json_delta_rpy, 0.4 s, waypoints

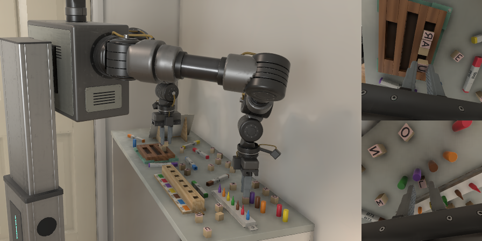R 412 -417 43, 0 0 -100, -59 -81 0, 26. L 462 77 67, 0 0 -100, 95 -31 0, 19. Base. Camera -524 -1244 597, 60 75 -26, 78 -62 3

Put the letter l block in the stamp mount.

{"right": {"position": {"x": -0.3, "y": 0.4, "z": -3.8}, "rotation": {"roll": 0.1, "pitch": 0.0, "yaw": 0.1}}, "left": {"position": {"x": 0.3, "y": 1.1, "z": -0.3}, "grip": 0.07}, "base": {"forward": 0.1, "left": 0.0, "turn_left": 0.0}}
